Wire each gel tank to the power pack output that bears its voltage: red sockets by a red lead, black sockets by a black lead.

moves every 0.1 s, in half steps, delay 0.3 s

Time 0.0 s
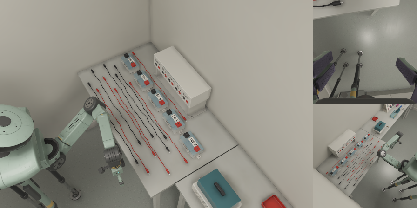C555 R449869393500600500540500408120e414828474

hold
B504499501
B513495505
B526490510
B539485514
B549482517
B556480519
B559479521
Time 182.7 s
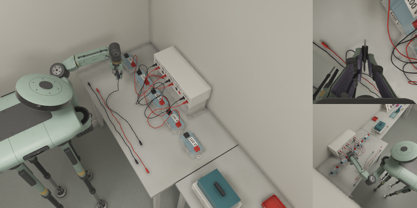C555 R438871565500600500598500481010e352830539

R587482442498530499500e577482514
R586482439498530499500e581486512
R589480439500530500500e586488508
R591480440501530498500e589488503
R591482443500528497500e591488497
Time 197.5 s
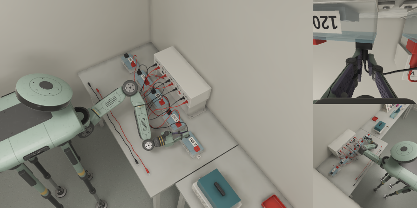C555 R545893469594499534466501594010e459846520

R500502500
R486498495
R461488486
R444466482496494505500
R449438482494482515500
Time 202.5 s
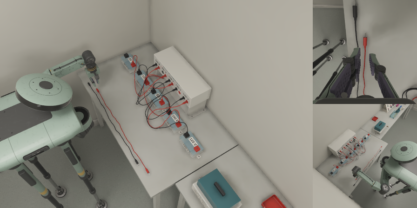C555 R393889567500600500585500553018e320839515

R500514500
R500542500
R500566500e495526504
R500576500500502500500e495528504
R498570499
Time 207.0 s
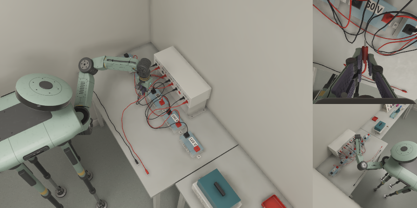C555 R484863526499600499581500441010e399825545

R602524520501528498500e592522473
R597530524501524498500e584522470
R577534524502518497500e564524477
R558538522502510497500e546524484
R536536522e526520492
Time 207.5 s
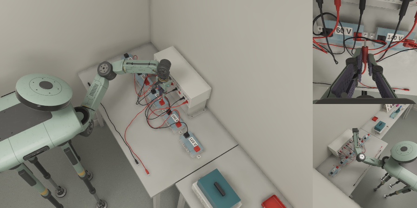C555 R512865525498600499561500421010e427828539

R523528517
R510516510
R502506504500500500500
hold
R499500502
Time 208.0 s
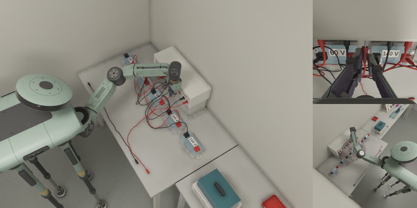C555 R526873530499600500554500416010e439834534

hold
R503498502498500499500
R508498506
R508500506
R508500506
R508500506
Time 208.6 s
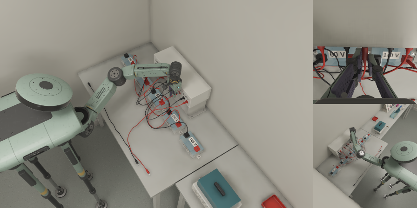C555 R527874530499600499554500416010e440835534

R511500505
R511500505
R511500508
R516500512
R519500514
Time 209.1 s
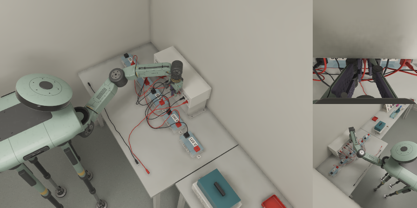C555 R529874532499600499554499416010e442835532

R518500513
R516502512
hold
hold
R510502507
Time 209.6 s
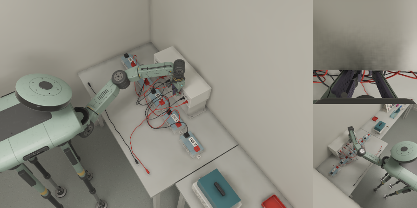C555 R532874533498600498554500416010e446836529

R505502506
R502500504
R499500502
hold
hold
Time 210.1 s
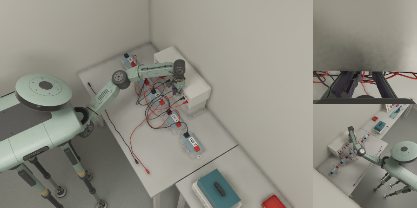C555 R532874533498600498554500416010e446836529

R499500502501500498510
R499500502501500498508
hold
hold
R500494497
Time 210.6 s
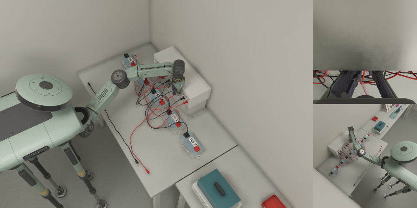C555 R532874533500600499554499416011e445836531

R498468496
R494438491e506466482
R485426469500506500500e497456483
R474430441500514500500e483460493
R467460416500524500500e475476507
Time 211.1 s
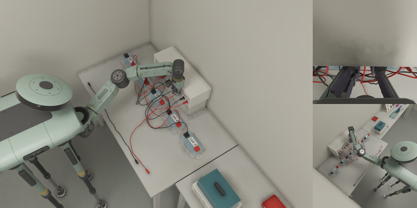C555 R531871533500600499554500416018e445835530

R462492406499530502500e475488514
R461510400499534502500
R461516400500536500500
R461518397500538500500
R463518401499538502500e498504503
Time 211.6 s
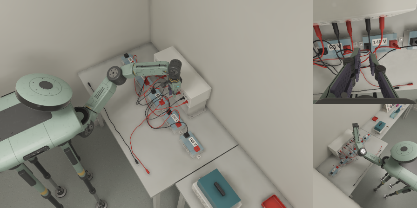C555 R524858517500600500539500408018e440827530

R465518402499538502500e504502498
R464518404499538502500e511504495
R465518405497538500500e515508493
R466518408497538500500e520508490
R466516408499538502500e525508486
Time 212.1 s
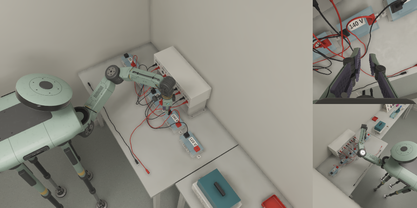C555 R514863490500600501506501400018e438827532

R467516409499538502500e529506481
R466516408499538502500e531506478
R464516407499538502500e534506473
R465516405498538499500e536502467
R465516405498538499500
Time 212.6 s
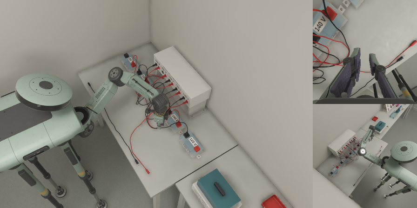C555 R504867466500600500471500404018e443829528

R463516401499538502500
R463520401499536502500
R463526401500534500500e544504446
R462534406498534499500e541506443
R471548427498528499500e536518457
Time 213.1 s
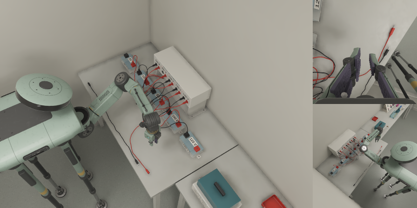C555 R494871440500600500439500420018e454830518

R481564449499522502500e531528471
R490560473499512502500
R497548490
R500526500
hold
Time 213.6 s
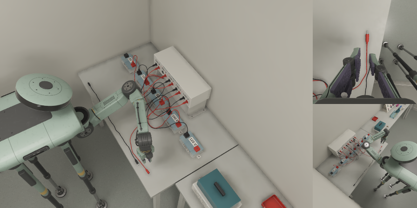C555 R485883418500600501420500440018e464833505

hold
hold
R501530498498498499500
R501560498
R502576501e506530505
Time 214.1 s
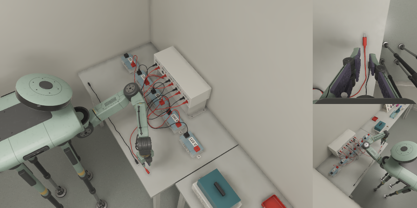C555 R485889417500600500419500442018e466836505

R500574500500498500500e506526502
R500560500
R501544498
R500530500
R500520500
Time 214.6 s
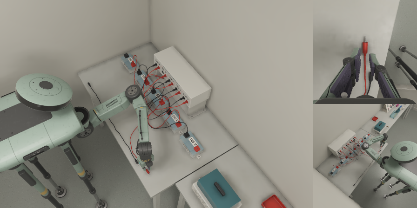C555 R485905417500600500420500440018e467843506

R500510500
hold
R500500500
R500500500500500500481
hold
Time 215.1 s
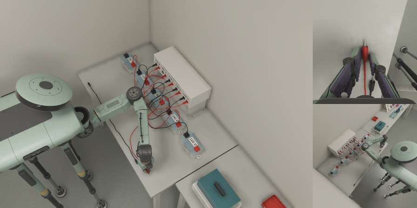C555 R485912417500600500420500440018e468847506

hold
hold
hold
hold
hold
hold
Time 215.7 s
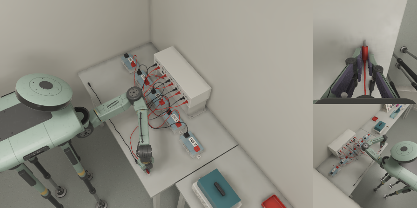C555 R485912417500600500420500440011e468847506

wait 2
R500474500
R502446501500504500500
R503420502500516500500e490462500
R508408503502532501500e492460494
R520408510511544505500e500462476
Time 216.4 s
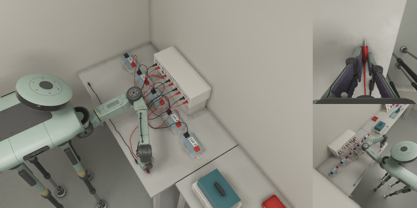C555 R485910417500600500420500440010e468846506

R534422515521548508500e511464454
R546438519532548511500e518464434
R553450522540546509500e519464423
R561464525545546506500e516468420
R566472526545546503500e510470425
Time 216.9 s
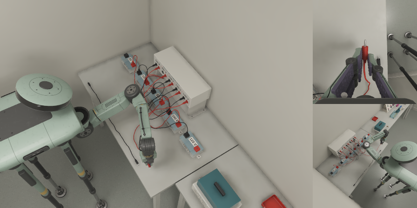C555 R490887419498600507406500466010e468837502

R567478527546546499500e500458433
R566480526545546493500e490452443
R566480526543548489500e489460455
R569482528542548486500e491472469
R567484527542546483500e491478481
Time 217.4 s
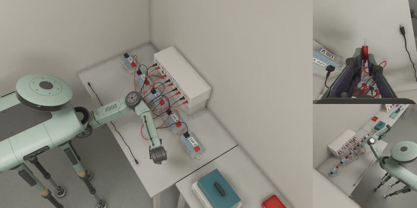C555 R506878425503590544400500508010e470827482

R568488525541546481500e490480493
R570490526537548477500e490484507
R572496527536548474500e497502528
R570500529533546472500e503520544
R574504531531548468500e508538560
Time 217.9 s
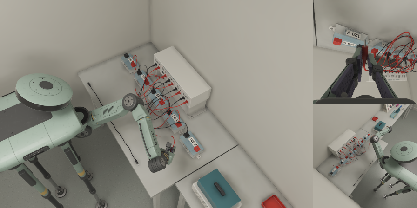C555 R523873432537565566413501548010e468820474

R575508530528548466500e507552575
R575514530524548463500e506566584
R575524530521548461500e499566583
R572534530518546461500e494572582
R553544522514536471500e496562556
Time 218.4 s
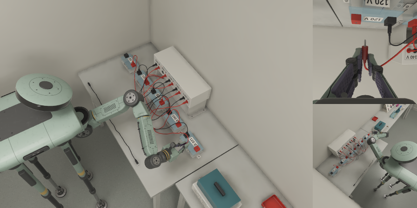C555 R543872439577531556441501581010e469826487

R533550512507522483500
R516546505503510492500
R505538504
R500524500
hold
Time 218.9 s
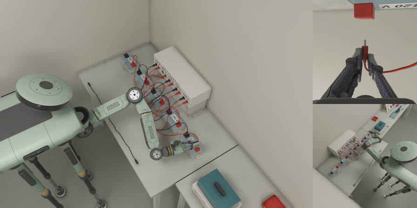C555 R559881445596501530470501596010e469842503

hold
hold
R498504499
R498508499
R498510499
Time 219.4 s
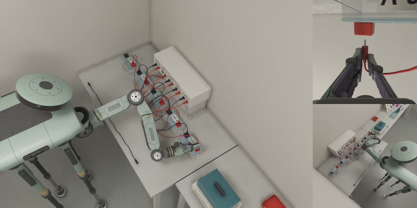C555 R559886446596500528472501596010e470845503

R500510500
R500510500
R500510500500502500500
R500512500
R500516500
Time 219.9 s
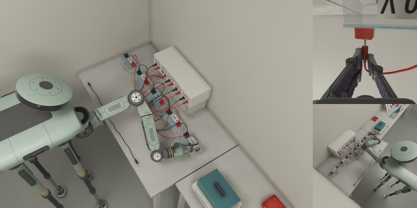C555 R559889445596500528472501596010e470846502

R500524500
R500532500
R500532500
R500536500
hold
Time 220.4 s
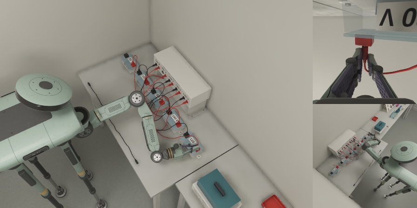C555 R559891445596498528472502596010e471849502

hold
R500520500
R500512500
R500506500
R500500500
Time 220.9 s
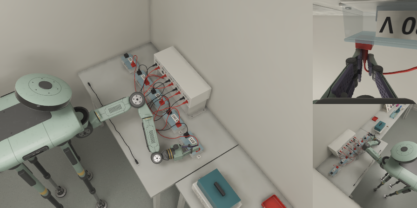C555 R559893445596496528472502596010e471851502

R500498500
hold
hold
hold
R498498499500500500510
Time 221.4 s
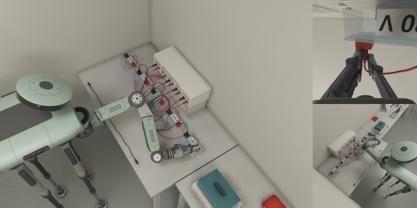C555 R559892445596500527473501596010e471850502

R498498499500500500508
hold
hold
R496500499
R471492492e497486500
R446476485499498502500e496478499
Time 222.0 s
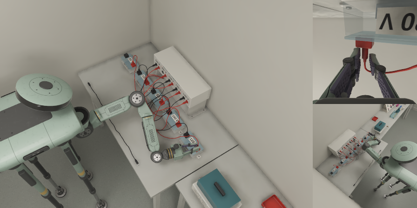C555 R559892445596500527473502596018e471849502

R445448484496488509500e495464494
R454422489493476520500
R459414492489464529500
R455420494481456536500
R440446494477452538500e513480455
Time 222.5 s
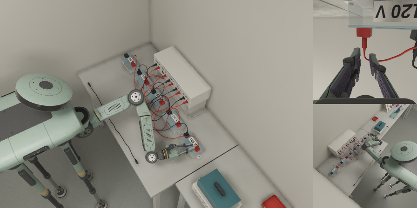C555 R550887443595503531469502595018e470844502

R426472493474452538500e502446442
R419488493471452533500e485412439
R415494490468450531500e476410445
R417502491464450528500e477432461
R418506490461450526500e480454480
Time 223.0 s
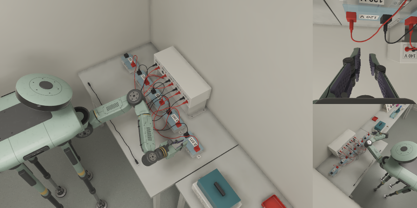C555 R536870442572538559436501577018e471834492

R421508489461450523500e486474499
R421506489457450521500e490490517
R424506489457450515500e490502537
R423508491456450510500e488510551
R421510489455450507500e481512563
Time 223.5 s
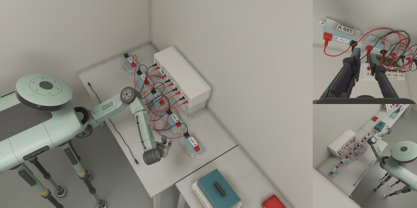C555 R514871439530571563409501541018e465818485

R421510487455450504500e474512573
R421510487456452500500e465512581
R418512487454450496500e466534591
R415518488454450491500e466552597
R419526488460452491500
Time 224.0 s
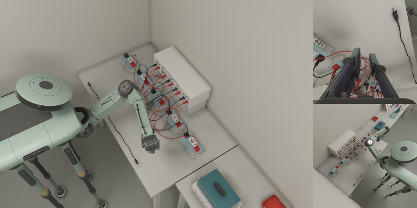C555 R493873436501593536400501498018e460819499

R431544489475456494500e472536559
R446558493488462499500e497546528
R471558496497478500500e512544511
R490548497e512532504
R498526499e504512501
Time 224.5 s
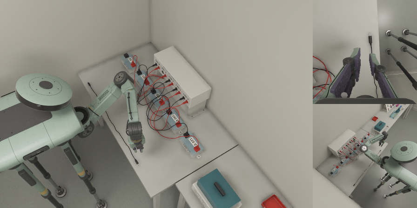C555 R472879434501600501410501456018e451829520

hold
R500500500
hold
R500506500
R500530500
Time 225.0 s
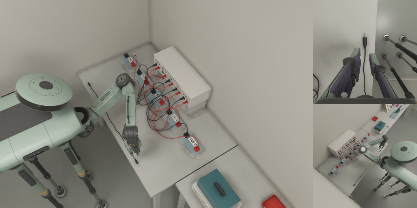C555 R468889433500600500415500448018e453835522

R501558498
R501574498500498503500
R500572500e509528504
R500560500
R500544500
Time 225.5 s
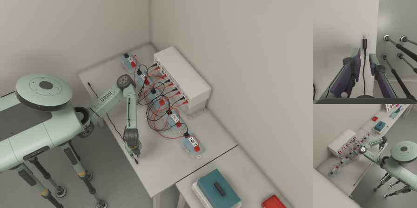C555 R468898433500600500415500448018e454838522

R500530500
R500522500
R500512500
hold
hold
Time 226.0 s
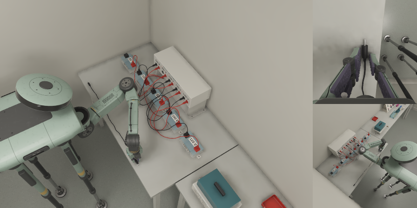C555 R468911433499600500415499447018e457845522

R500500500500500500481
hold
hold
hold
hold
hold
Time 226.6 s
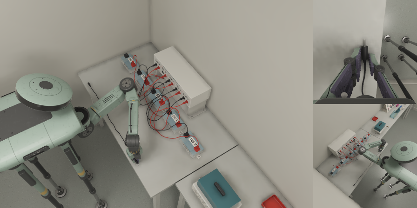C555 R468912433499600500415499447012e457845522

hold
hold
hold
hold
R496474509
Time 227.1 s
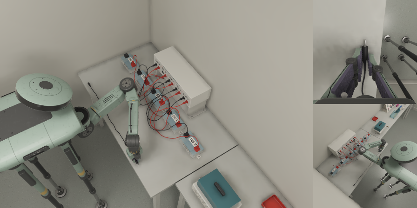C555 R468912433499600500415499447010e457845522

R490446517
R483422527500506500500e465466524
R480412535500512500500e457466528
R476414550500514500500e446478540
R472424566502516501500e437492548
R470442585502518501500e424512561
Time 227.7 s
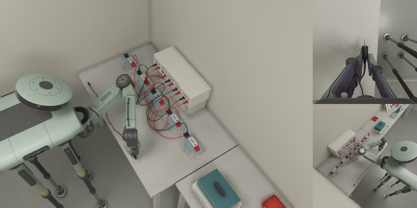C555 R465899437500600500414500450010e452841526

R468462598500518503500e402514567
R468478605500518503500e380508566
R467488607502520501500e364500557
R467494607502520501500e358502545
R467494607502520501500e349494531
